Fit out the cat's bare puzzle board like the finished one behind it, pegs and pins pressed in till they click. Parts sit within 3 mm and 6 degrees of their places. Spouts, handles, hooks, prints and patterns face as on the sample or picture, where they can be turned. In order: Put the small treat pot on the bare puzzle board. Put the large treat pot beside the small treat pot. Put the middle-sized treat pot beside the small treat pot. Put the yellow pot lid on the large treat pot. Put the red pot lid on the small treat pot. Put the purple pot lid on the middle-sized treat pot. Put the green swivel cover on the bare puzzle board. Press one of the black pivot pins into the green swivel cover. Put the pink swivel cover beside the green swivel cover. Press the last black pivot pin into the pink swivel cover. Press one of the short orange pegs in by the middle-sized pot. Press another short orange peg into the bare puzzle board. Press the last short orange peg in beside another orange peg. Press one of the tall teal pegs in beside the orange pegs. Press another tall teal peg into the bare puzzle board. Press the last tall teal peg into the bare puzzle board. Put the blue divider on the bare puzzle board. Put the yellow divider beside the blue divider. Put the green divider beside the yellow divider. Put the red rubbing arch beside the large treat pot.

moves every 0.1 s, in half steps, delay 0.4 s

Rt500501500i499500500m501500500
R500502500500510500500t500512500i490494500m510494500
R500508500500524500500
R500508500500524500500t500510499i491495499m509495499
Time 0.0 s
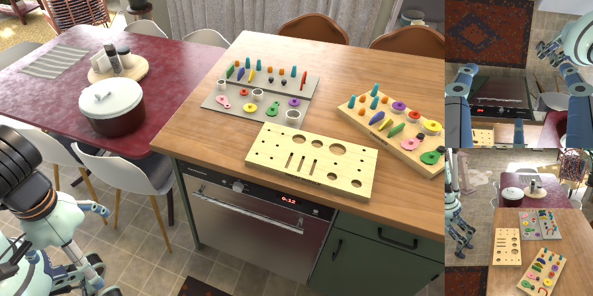C547 R427633311500600500435499576142t500418647i571541647m429541647e348575348

R500504500500512500500t500507499i491495499m509495499
Rt500506500i490495500m510495500
Rt500505500i490494500m510494500
Rt500506500i489494500m511494500
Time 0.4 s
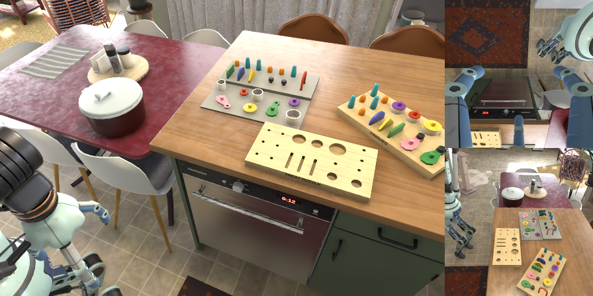C547 R427634311499600501444499583125t500429647i561535647m439535647e348575348

Rt500507500i490494500m510494500
R500494500t500508500i490494500m510494500
R500482500t500509500i490494500m510494500e498484499
R500470500t500509500i490494500m510494500e499466498
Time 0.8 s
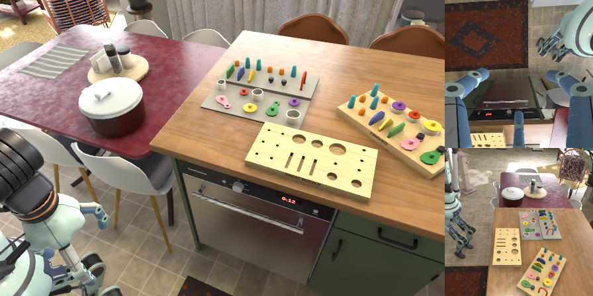C547 R427634311500600501446499584102t500437647i550529647m450529647e348575348

R502458501t500509500i490494500m510494500e499458498
R502448501t500511500i496497500m504497500e501458498
R500448500t500512500i496497500m504497500e499458498
R500456500t500512500i497498500m503498500e498456499
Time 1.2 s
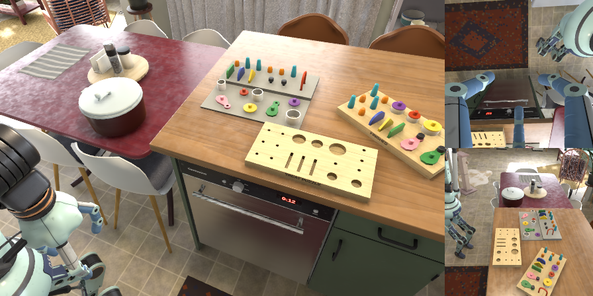C547 R427631311500600501446499584076t500448646i537522647m463522647e348574348

R501456502t500504499i492496498m508496498e498454499
R501456502t500514496i479488492m521488492e498454499
R500458500501500498500t500524491i469482483m531482483e498454499
R501462498t500503500i500500501m500500501e499454498
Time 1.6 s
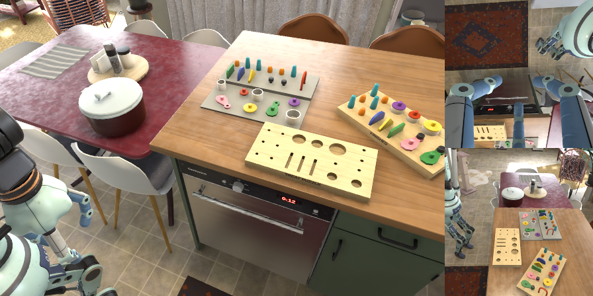C547 R427620311500600500446499584056t500461647i530517647m470517647e348565348

R500462500t500490504i517510507m483510507e499454498
R500460500e499452498
R502464501t500494502e499452496
R500472500e499454496
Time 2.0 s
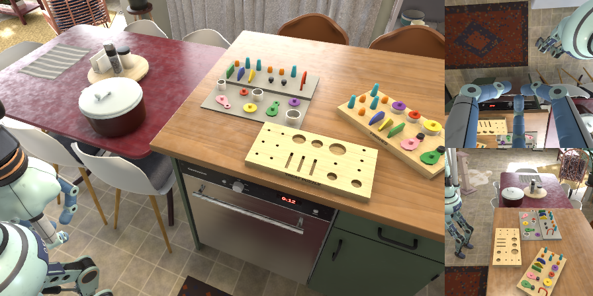C547 R428611312501600501446500584006t500481641i507504637m493504637e347555348

R498482499499500502500e499460496
hold
hold
hold
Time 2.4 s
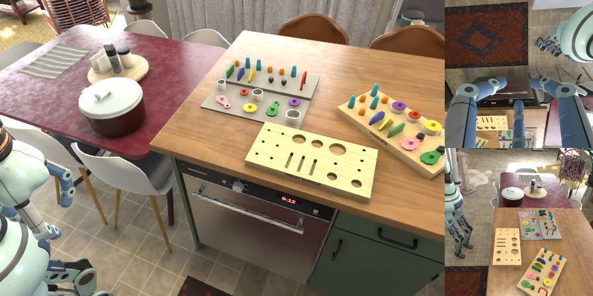C547 R428602311501600501446500584047t500468646i527515646m473515646e347545347

hold
R500496500
hold
B504497502
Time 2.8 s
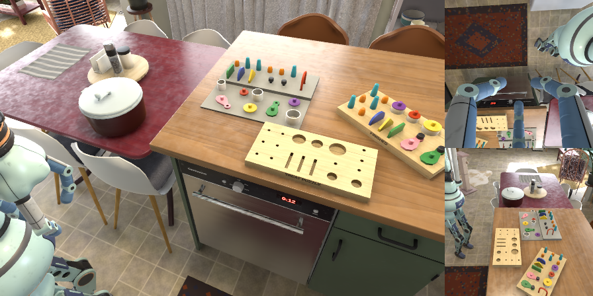C547 R428602312499600500446499584048t500467647i528516646m472516646e347540347

B509493505
B515488509
B521483513
B527479516
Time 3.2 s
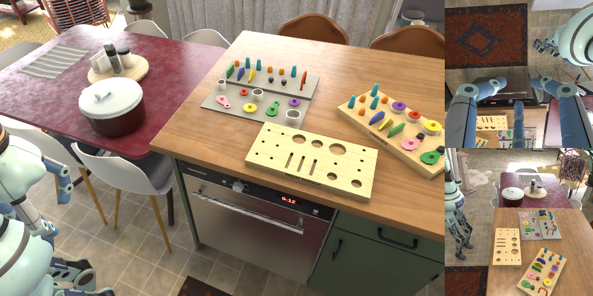C547 R428601312500600501446499584048t500467647i528516646m472516646e347540347

B533475519
B537472521
B540469523
B543467525
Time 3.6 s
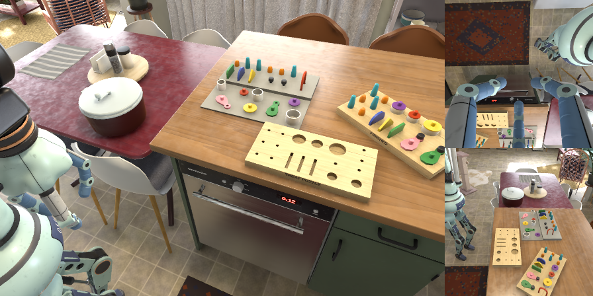C547 R436601314500600501444499583048t500467647i528516646m472516646e355540347

B545465527
B546464527
B547464527
B546465527
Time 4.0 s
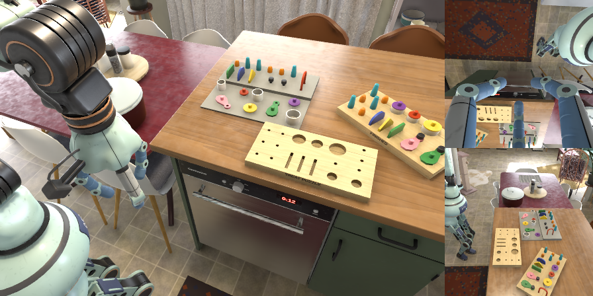C547 R461601324500600501438499579048t500467647i528516646m472516646e374540350

B544467526
B541469524
B538471522
B535473520
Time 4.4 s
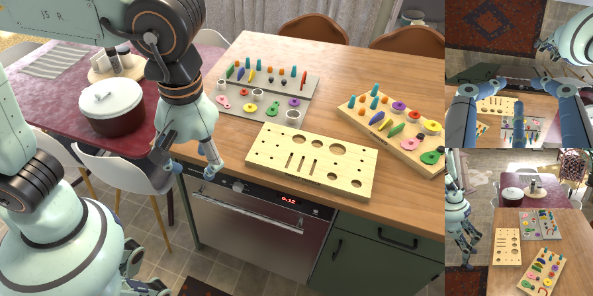C547 R488601336500600501432499573048t500467647i528516646m472516646e400540356

B529477517
B523481514
B517486511
B512491507
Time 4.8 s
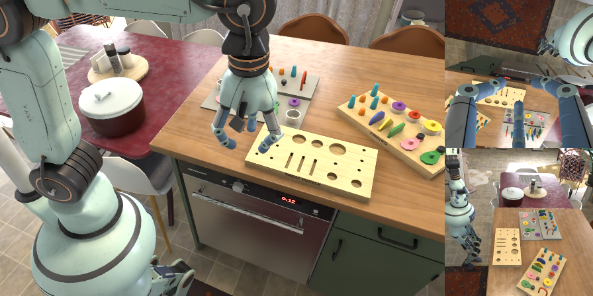C547 R511601350500600500427499568048t500467647i528516646m472516646e422540363

B506496503
hold
B500500501
B501499501
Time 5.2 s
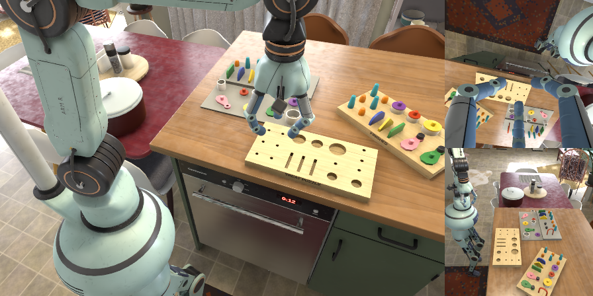C547 R523601357499600500424499565048t500467647i528516646m472516646e435540367

B503497501
B504497502
B504497503
B504496503
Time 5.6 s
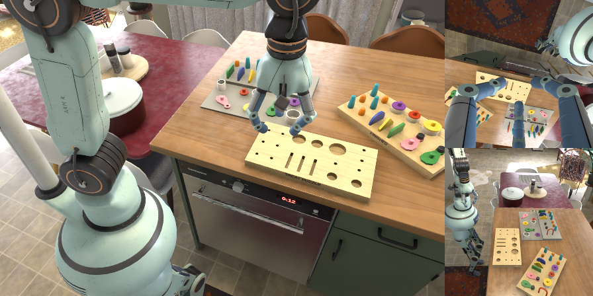C547 R524601358500600501424499565048t500467647i528516646m472516646e437540368

B505496503
B506496503
B506495503
B507495504
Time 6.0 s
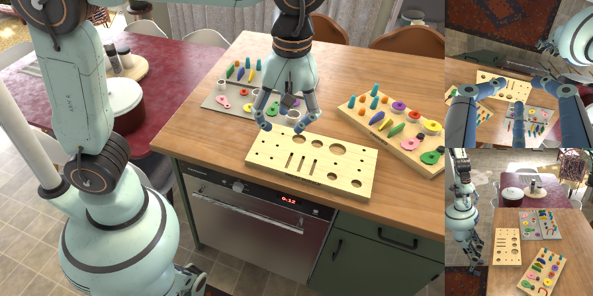C547 R526601360500600501423499564048t500467647i528516646m472516646e438540369

B507494504
B507494504
B507494504
B508494505
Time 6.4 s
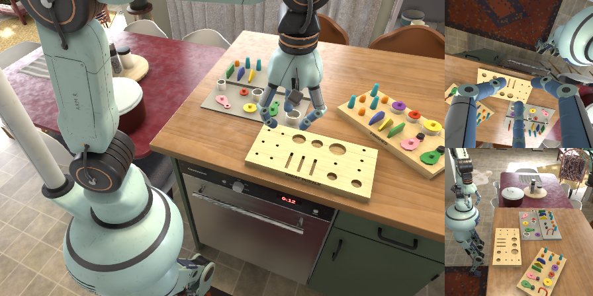C547 R529601362500600501423499563048t500467647i528516646m472516646e441540370

B508493505
B508493505
B508494505
B509494505
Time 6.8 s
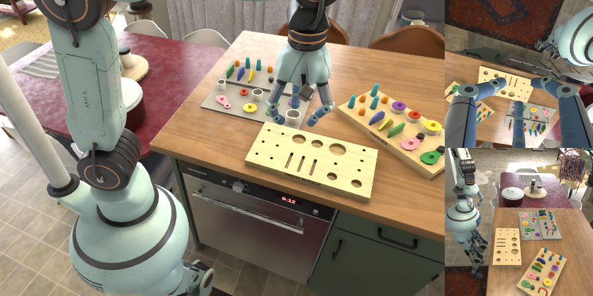C547 R533601364500600501422499562048t500467647i528516646m472516646e445540372

B509493505
B508493505
B508494505
B508494504
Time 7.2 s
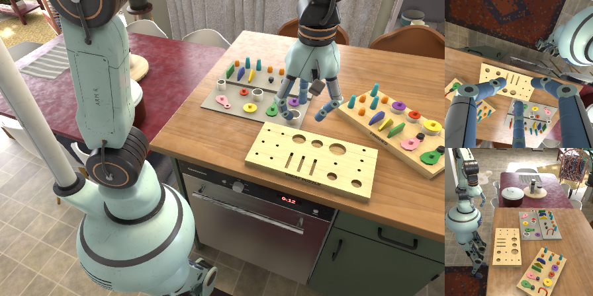C547 R538601367500600501421499561048t500467647i528516646m472516646e449540373

B507494504
B507494504
B507495504
B506495504
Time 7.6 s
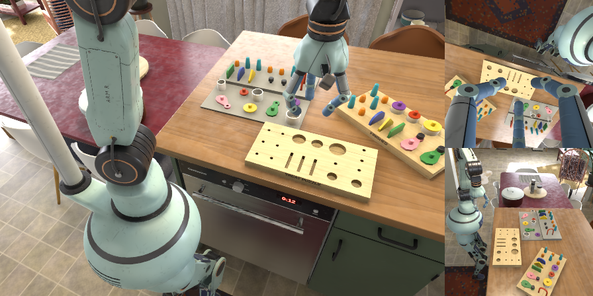C547 R542601370499600501420499560048t500467647i528516646m472516646e454540376

B505495504
B505496503
B505497502
B504497502
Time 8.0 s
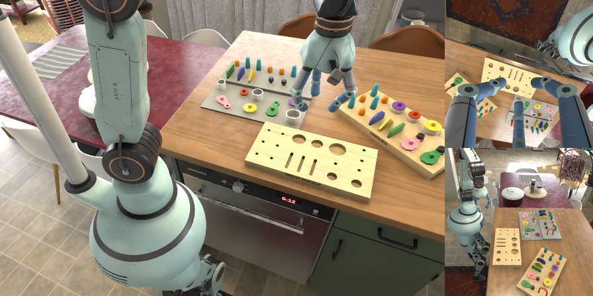C547 R546601374500600501419499559048t500467647i528516646m472516646e457540377

B503497502
B503498502
hold
B501499501
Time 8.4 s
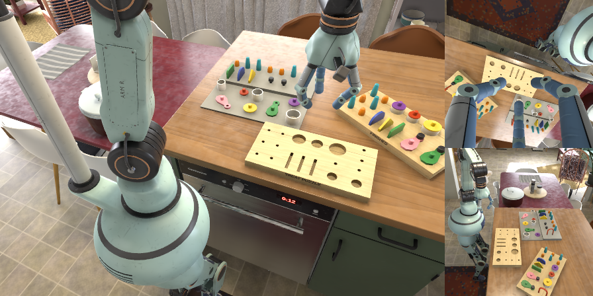C547 R548601376500600501419499558048t500467647i528516646m472516646e460540379

hold
hold
hold
hold
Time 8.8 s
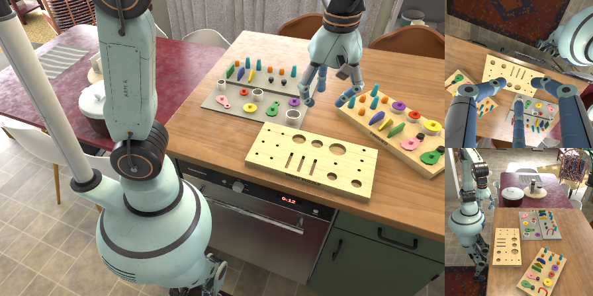C547 R549601377499600501419499558048t500467647i528516646m472516646e461540379

hold
hold
hold
hold
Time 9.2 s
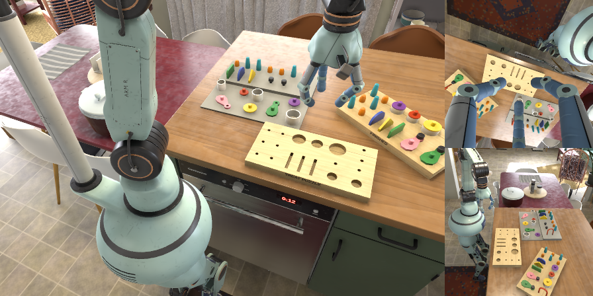C547 R549601377500600501418499558048t500467647i528516646m472516646e462540379

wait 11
E499503
E493521
E482551
E471581
E465599
E467596
E475572
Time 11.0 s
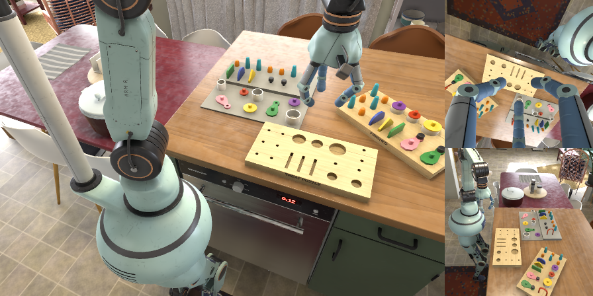C547 R549601377500600501418499558048t500467647i528516646m472516646e462540379

hold
hold
hold
hold
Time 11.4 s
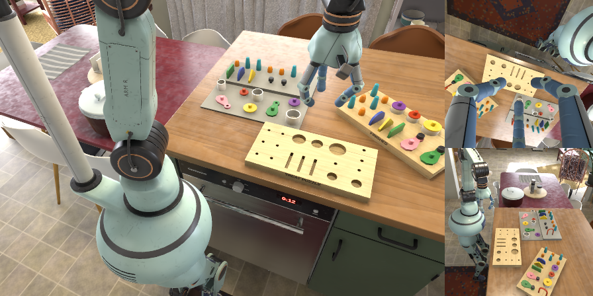C547 R549601377500600501418499558048t500467647i528516646m472516646e462540379

hold
hold
hold
R493510519
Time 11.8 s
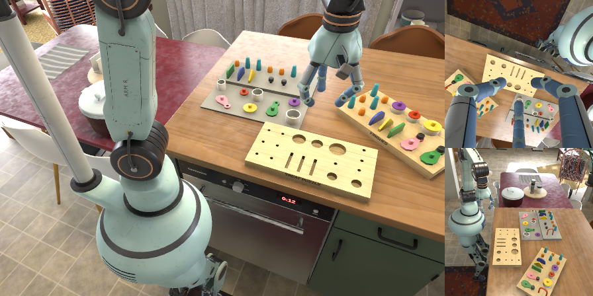C547 R549601377500600501418499558048t500467647i528516646m472516646e462540379

R482520540
R474530561
R468538573
R464544580
R463544587
R462544589
